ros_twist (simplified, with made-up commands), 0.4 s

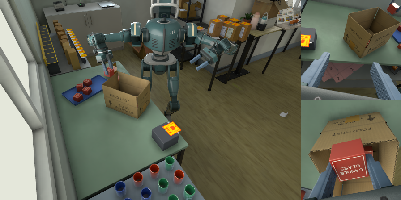R 425 -377 244, 20 19 -96, -90 43 -10, 48. L 486 165 328, 26 -83 -49, -95 -31 1, 70. Base. Camera 1434 -133 880, -75 2 -66, 2 100 1

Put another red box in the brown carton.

right_twist: {linear: {x: 0.149, y: 0.186, z: -0.001}, angular: {x: -0.02, y: -0.05, z: -0.06}}
right_gripper: {position: 0.045}
left_twist: {linear: {x: 0.000, y: 0.000, z: 0.000}, angular: {x: 0.00, y: 0.00, z: 0.00}}
left_gripper: {position: 0.070}
cmd_vel: {linear: {x: 0.000, y: 0.000}, angular: {z: 0.000}}
